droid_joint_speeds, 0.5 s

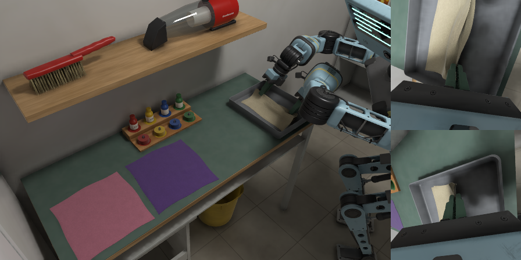R joints 124 38 -79 104 -112 77 -77, 630 -132 36, 44 18 -88, -51 -76 -41, 3. L joints 143 1 -98 106 -103 95 -114, 484 -34 34, 44 18 -88, -52 -75 -41, 4. Torso joints 189. Base. Camera 564 1099 881, 23 -71 -67, -95 -30 -1

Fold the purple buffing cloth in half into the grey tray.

[0.00, 0.01, 0.00, 0.01, 0.00, 0.00, 0.00, 0.78, 0.00, -0.01, 0.01, -0.01, 0.00, 0.01, 0.00, 0.78, 0.000, 0.000, 0.000, 0.000]
